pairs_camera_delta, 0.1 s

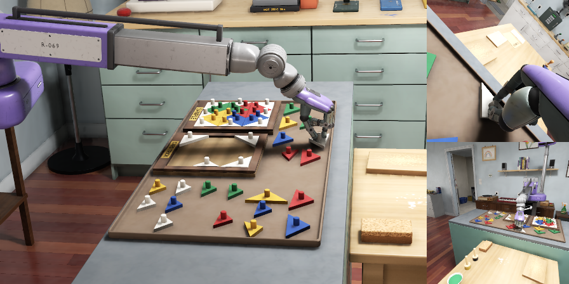R 263 -21 1788, 6 93 37, 100 -6 -1, 0, tips 15 39 121, 16 62 122, 7 35 84, -9 31 75, -17 31 67. Base. Camera 688, -6 -93 -37

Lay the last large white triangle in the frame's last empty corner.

position x=-5 y=-18 z=-8 rotation rx=-0.1 ry=-0.5 rz=-0.1 thumb thumb_x=+1 thumb_y=+7 thumb_z=-2 index index_x=+1 index_y=-6 index_z=-1 middle middle_x=+0 middle_y=-2 middle_z=-4 ring ring_x=+0 ring_y=-1 ring_z=-4 little little_x=+1 little_y=-1 little_z=-4 | base forward=+0 left=+0 turn_left=+0.0
